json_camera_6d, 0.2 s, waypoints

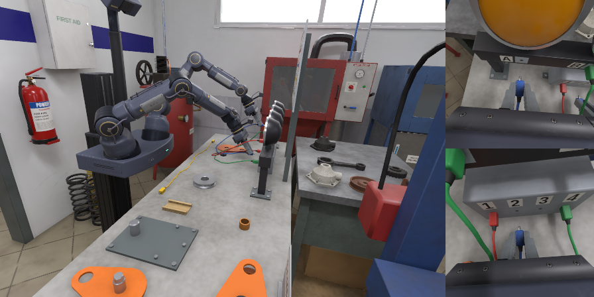R 147 15 1207, 51 84 15, -28 33 -90, 15. L 223 -150 1346, 51 84 16, -27 33 -90, 15. Base. Camera 490, 4 -93 -36
{"right": {"position": [0.147, 0.015, 1.207], "rotation": [0.811, -0.417, -0.410, -0.282, 0.335, -0.899], "gripper": 0.015}, "left": {"position": [0.223, -0.150, 1.346], "rotation": [0.815, -0.421, -0.398, -0.270, 0.333, -0.903], "gripper": 0.015}, "base": [0.000, 0.000, 0.000]}

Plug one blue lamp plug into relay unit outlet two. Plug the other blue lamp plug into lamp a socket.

{"right": {"position": [0.152, 0.016, 1.206], "rotation": [0.811, -0.417, -0.410, -0.283, 0.334, -0.899], "gripper": 0.000}, "left": {"position": [0.228, -0.149, 1.345], "rotation": [0.815, -0.421, -0.398, -0.269, 0.333, -0.904], "gripper": 0.000}, "base": [0.000, 0.000, 0.000]}
